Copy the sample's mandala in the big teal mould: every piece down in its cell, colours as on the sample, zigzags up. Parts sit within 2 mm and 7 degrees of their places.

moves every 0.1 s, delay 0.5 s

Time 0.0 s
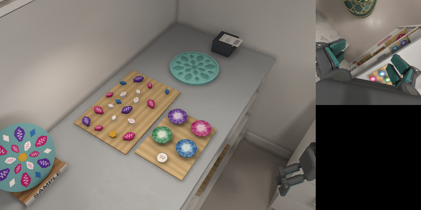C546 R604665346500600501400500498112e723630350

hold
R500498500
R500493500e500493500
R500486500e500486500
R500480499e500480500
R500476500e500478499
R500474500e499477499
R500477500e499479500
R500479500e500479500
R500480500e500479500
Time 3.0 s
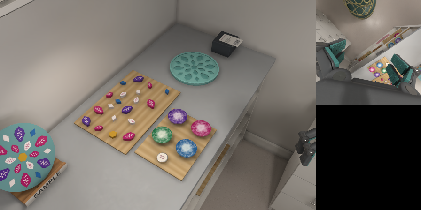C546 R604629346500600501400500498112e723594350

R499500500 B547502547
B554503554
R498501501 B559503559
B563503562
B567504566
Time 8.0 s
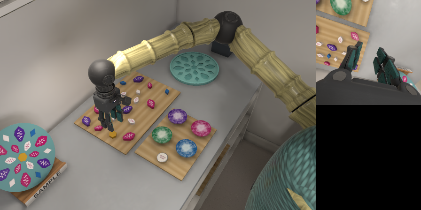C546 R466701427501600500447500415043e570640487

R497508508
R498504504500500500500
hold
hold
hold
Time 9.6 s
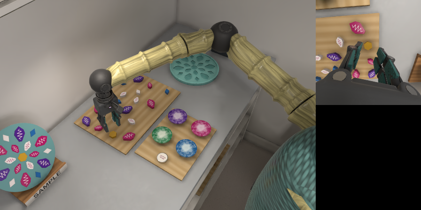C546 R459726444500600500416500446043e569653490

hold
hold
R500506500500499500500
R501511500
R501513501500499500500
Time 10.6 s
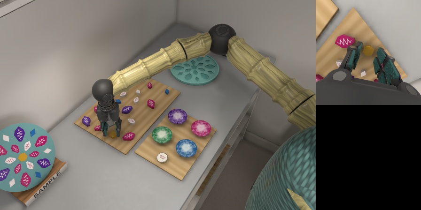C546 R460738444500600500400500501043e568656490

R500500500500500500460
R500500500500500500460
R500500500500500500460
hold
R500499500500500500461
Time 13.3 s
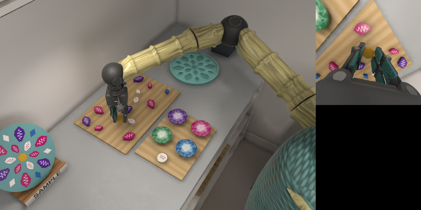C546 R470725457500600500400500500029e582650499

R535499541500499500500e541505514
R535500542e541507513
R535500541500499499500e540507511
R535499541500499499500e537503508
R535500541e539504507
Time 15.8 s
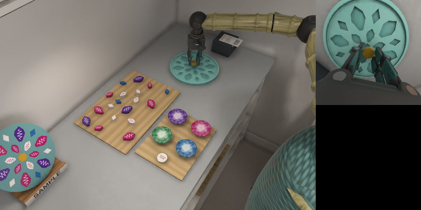C546 R554735560500600500400500491029e666662519

hold
R499499499
hold
R499499499
hold
R500499499
hold
R502501500500499500500
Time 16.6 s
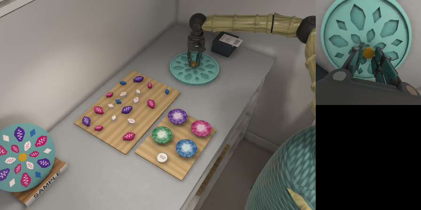C546 R554736560500600500400500492029e666662520

R505504501500498500500
R505506501
R503506500500499500500
R500505499
R500506499
R500506499
R500506500
R500504500
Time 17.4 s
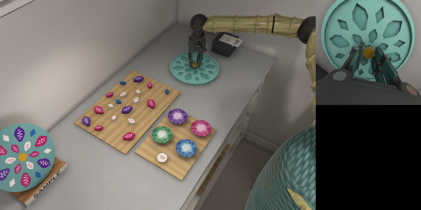C546 R555738560500600500401500490029e667663519

R500502499
hold
hold
R500499499500500500510
R500499499500500500505
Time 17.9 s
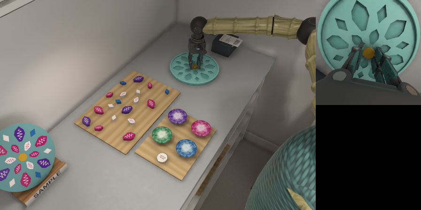C546 R555741560500600500401500489029e667664520

hold
hold
hold
hold
R499496499
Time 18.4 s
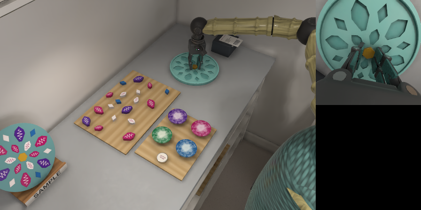C546 R556742560500600500401500489037e667664520

R499490499
R497481497
R493471493e496493500
R483467484500502499500e491491500
R472470473500505499500
R464479465500508500500
R460487461500512500500
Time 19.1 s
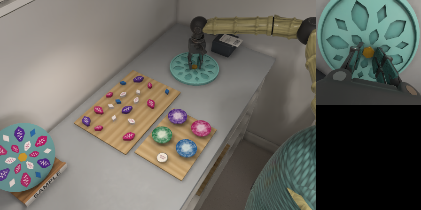C546 R555739560500600500401500489034e667663519

R459493460500515500500
R458497460500515500500
R458499460500515500500e463496500
R458500460500515500500
R459501460500515500500
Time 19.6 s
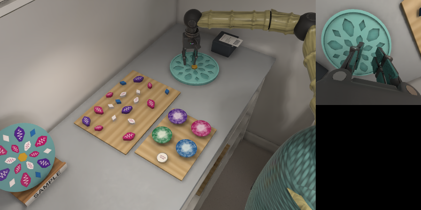C546 R545726550500600500400500496034e661658520

R459500460500516500500
R459499460500516500500
R458499460500515500500
R458500460500515500500
R459500461500515501500e459498490
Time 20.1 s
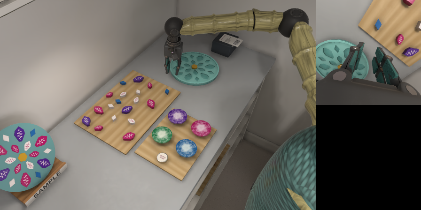C546 R523724528500600501403500524034e642654519

R459499460500515501500
R459500460500515500500
R458500460500515500500
R458500460500515501500
R459500461500515501500
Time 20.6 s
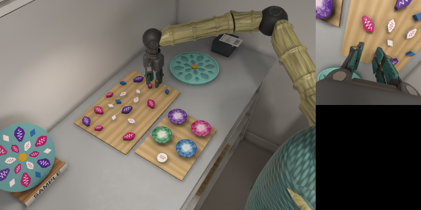C546 R501724506501600501414501551034e619650515

R459500461500515500500
R459501461500515500500
R459503460501515501500
R461506462501515501500e460506474
R464509465500515501500
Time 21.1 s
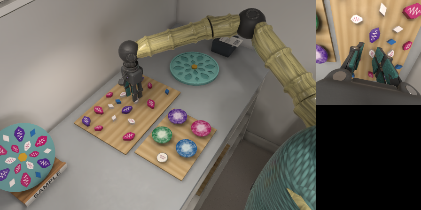C546 R478724484501600500432500573034e595648505

R470513472500514501500
R479517480500512501500
R488518489500508501500
R495515496500504501500
R499510500
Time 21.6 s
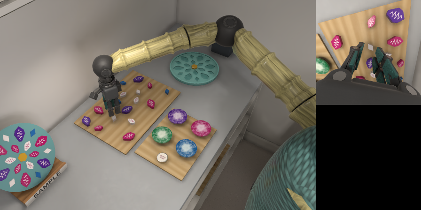C546 R457725463501600501455500589034e572648491

R501504500
hold
hold
hold
hold
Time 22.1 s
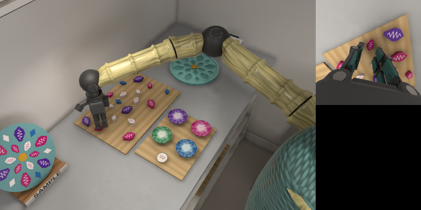C546 R447734453500600500473500596034e561653483

hold
R501500501
hold
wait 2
R500505499
R499510499
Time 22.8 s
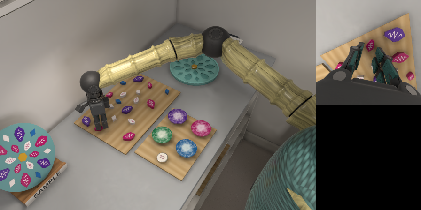C546 R447735453500600500473500596034e561653483

R499511500
R500509500
R500507500
R500505500
hold
hold
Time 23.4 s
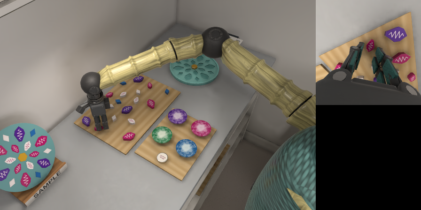C546 R447738453500600500473500596034e561655483

R500499499500500500466
hold
hold
hold
hold
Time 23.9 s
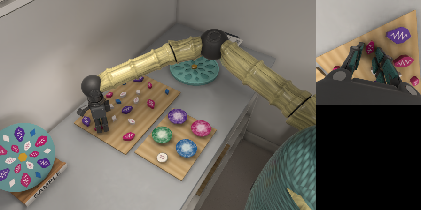C546 R447741453500600500473500596034e561656484

R500496500
R500492500
R500486500
R500483500
R500488500
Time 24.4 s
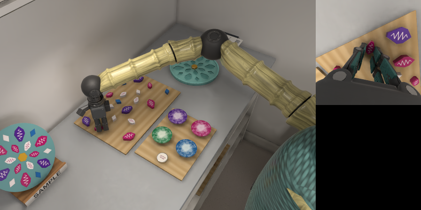C546 R447740453500600500473500596022e560656483

hold
hold
hold
hold
R501493501
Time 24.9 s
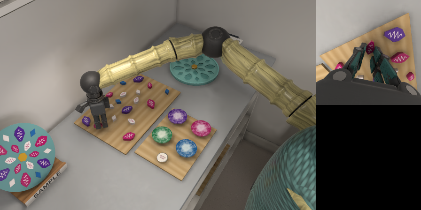C546 R447734453500600500473500596022e561653483

R504487503500499500500
R512481510500498500500
R520479518500497500500
R530481528500497500500
R537487535500497499500
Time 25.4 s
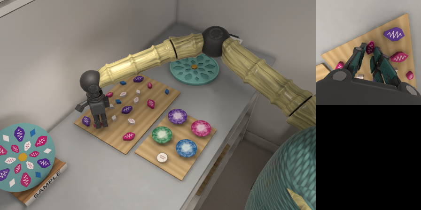C546 R447734453500600500473500596022e561653483

R541493537500497499500
R541496538500497499500
R542498538499497499500
R542499538499497499500
R542500538500497500500
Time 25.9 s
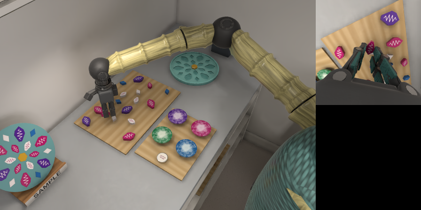C546 R457725463499600501469499595022e571647490

R541500538500497500500
R541499538500497499500
R541500538500497499500e543505515
R542500538500497499500e544506514
R542500538500497499500e545506512
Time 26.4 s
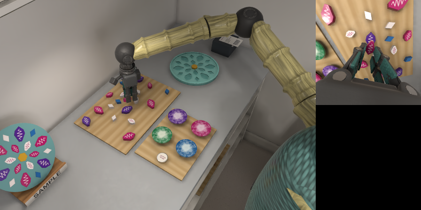C546 R479723484500600500463500593022e594645504

R541499538500497500500
R541499537500497500500
R541499538500497500500
R541499538500497499500
R541500538500497499500
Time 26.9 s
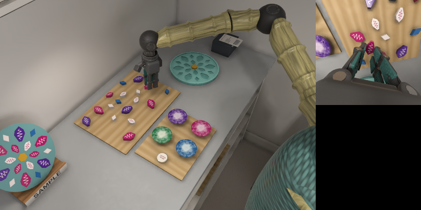C546 R504723508500600500457500590022e622647515

R541500537501497499500
R541499538501497500500
R541498538500497500500
R541499538500498500500e535509499
R541501537500498499500e531512499
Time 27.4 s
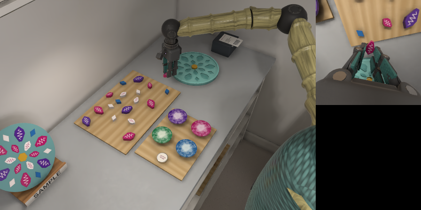C546 R524723527500600500453500588022e641649518

R541503538500497499500
R540505537501497500500
R537509533501497500500
R532515529501497500500
R523520521500497499500
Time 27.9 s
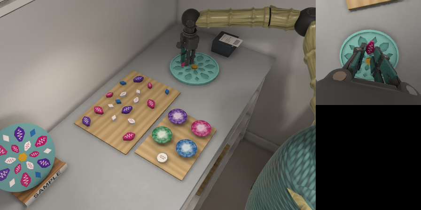C546 R546723548500600500448500586022e660653519

R513521512
R505517505501499500500
R502512501
R501506499
R500502499
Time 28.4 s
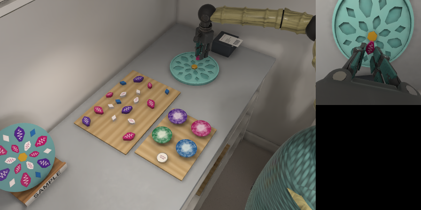C546 R565729567500600500444500583022e674658518

hold
hold
hold
hold
R499498498
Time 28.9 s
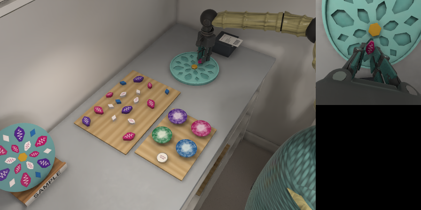C546 R568736569500600500442500582022e675661518

hold
R499499499
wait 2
R500505499
R500510499
R500511499
R500508499
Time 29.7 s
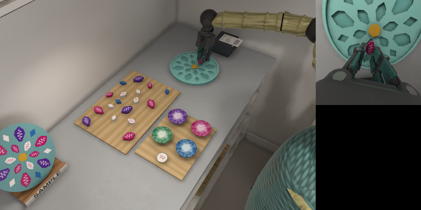C546 R567736569500600500442500582022e675661518

R500506499
R500505499
hold
hold
R500501499500500500510
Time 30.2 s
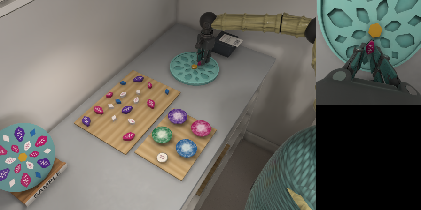C546 R568740569500600500442500582022e675662518

R500501499500500500506
hold
hold
R499497500
R499492500
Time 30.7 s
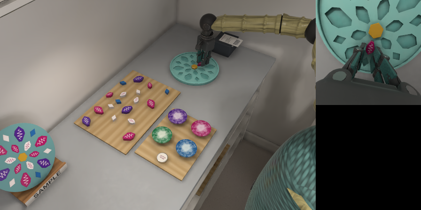C546 R568741569500600500442500582023e675662518

R499486498
R496476494
R491468489
R481467477500503500500
R472473466500506499507e487490501
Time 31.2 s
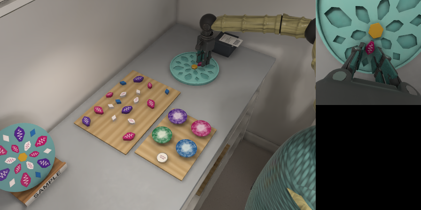C546 R567741569500600500442500582029e675662518

R467482459500509499500
R465490457500512499500
R464496456500513500500
R463498456499513500500
R464499455499513500500
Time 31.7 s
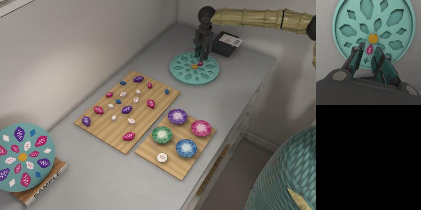C546 R562727561499600501445499583029e674658518

R464499456500514500500e472493501
R464500456500514500500e469495501
R464500456500513500500
R464500455500513500500
R464500455500513501500
